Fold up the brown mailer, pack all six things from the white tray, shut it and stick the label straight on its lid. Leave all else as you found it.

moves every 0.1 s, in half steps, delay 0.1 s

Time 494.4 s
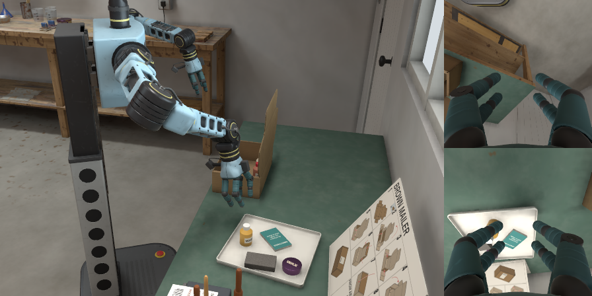C528 R514694525524596487548500588044t519470631i519530631m481530631r481470631e454599488 L474665700526596505475502597052t519534631i519466631m481466631r481534631e395602736

R505510382498510500500
R503504433
hold
hold
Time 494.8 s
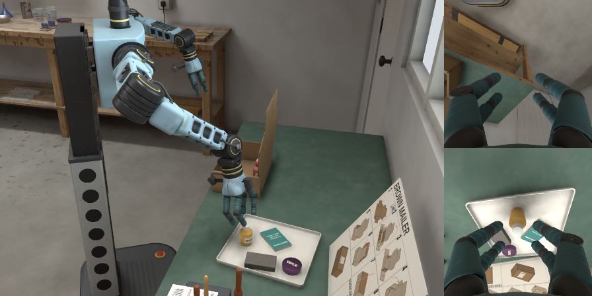C528 R514696510523596486552500586044t519470631i519530631m481530631r481470631e449596487 L474665700526596505475502597052t519534631i519466631m481466631r481534631e395602736

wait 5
R498500501
hold
hold
hold
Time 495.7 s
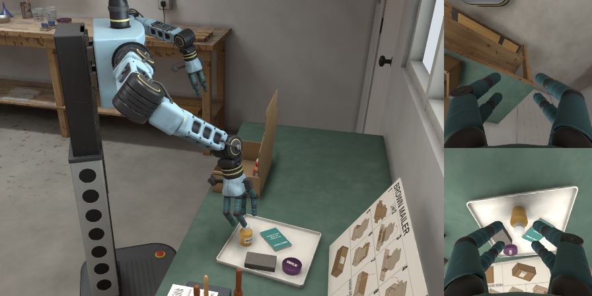C528 R514696510523596485552500586044t519470631i519530631m481530631r481470631e449596487 L474665700526596505475502597052t519534631i519466631m481466631r481534631e395602736

R505524497
R509546496
R510558494
R507556497
R502550499
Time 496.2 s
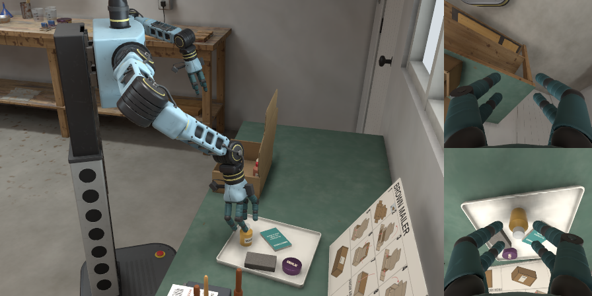C528 R516703509523596485552501586044t519470631i519530631m481530631r481470631e454600488 L474665700526596505475502597052t519534631i519466631m481466631r481534631e395602736

R500544500
R498530500
hold
hold
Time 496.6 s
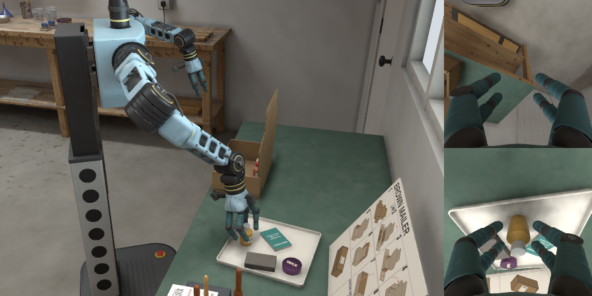C528 R516709509523596485552500586044t519470631i519530631m481530631r481470631e456603489 L474665700526596505475502597052t519534631i519466631m481466631r481534631e395602736

hold
hold
Rt500505500i500495500m500495500r500505500
hold
Rt500505500i500495500r500505500
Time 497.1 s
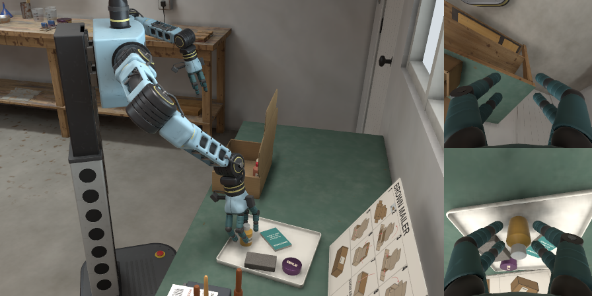C528 R516710509523596485552500586041t519472631i519529631m481529631r481471631e456603489 L474665700526596505475502597052t519534631i519466631m481466631r481534631e395602736

Rt500505500i500495500m500495500r500505500
Rt500505500i500495500m500495500r500505500
Rt500505500i500495500r500505500
Rt500505500i500495500m500495500r500505500
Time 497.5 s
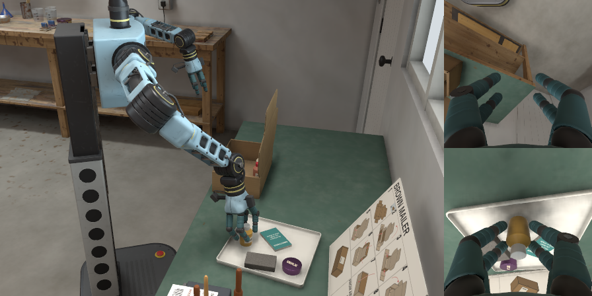C528 R516710509523596485552500586029t519478631i519523631m481523631r481477631e456603489 L474665700526596505475502597052t519534631i519466631m481466631r481534631e395602736

Rt500505500i500495500m500495500r500505500
Rt500505500i500495500r500505500
Rt500505500i500495500m500498500r500505500
Rt500501500i500499500r500501500
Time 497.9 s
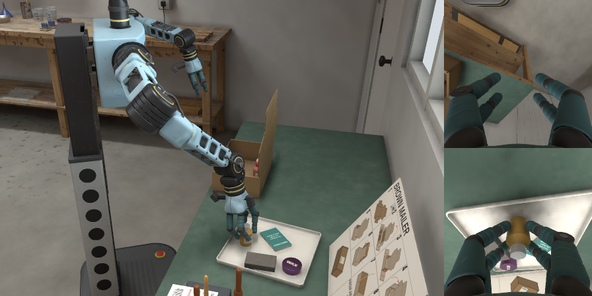C528 R516709509523596485552500586019t519483631i519518631m481520631r481482631e456603489 L474665700526596505475502597052t519534631i519466631m481466631r481534631e395602736

Rt500504498i500493497m500492497r500507497
R498500500t500508497i500487495m500485495r500513495
Rt500510495i500483493m500482493r500517493
Rt500509496m500484494
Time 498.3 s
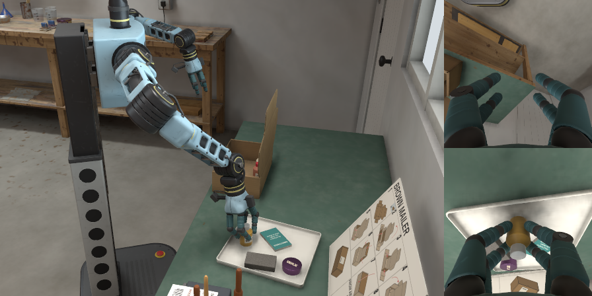C528 R516710509523596485552500586015t519485630i519516630m481517630r481483631e456603489 L474665700526596505475502597052t519534631i519466631m481466631r481534631e395602736

Ri500485494
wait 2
R497466505
R496436518500498500500
R492422560500494500500
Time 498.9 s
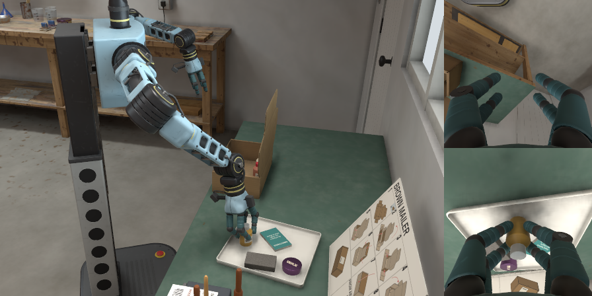C528 R516708510523596485552500586014t519486630i519516630m481517630r481483631e455602488 L475665700526596505475502597052t519534631i519466631m481466631r481534631e395602736

R488428606500490500500
R483438642500488500500
R483444660500486500500
R482448666500486500500
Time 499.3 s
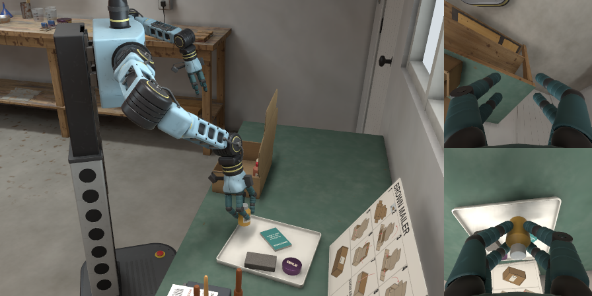C528 R515696525524596486547501588014t519486630i519516630m481517630r481483631e456602489 L474665700526596505475502597052t519534631i519466631m481466631r481534631e395603736

R481448668502484500500
R484450667502484500500e584556546
R492452667502484500500e594566563
R518466662500484500500e608568585
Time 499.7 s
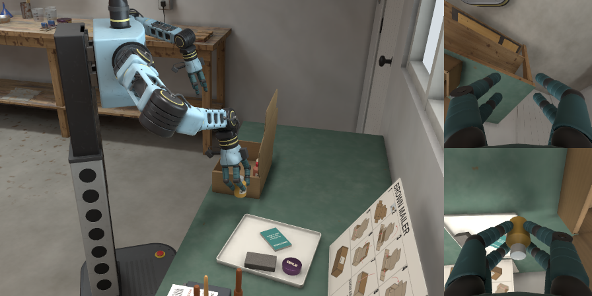C528 R512689552525596489540500592014t519486630i519516630m481517630r481483631e468611495 L474665700526596505475502597052t519534631i519466631m481466631r481534631e395602736

R546482656500484498500e609568604
R572502650500484498500e604562617
R583520636500484498500
R570550605
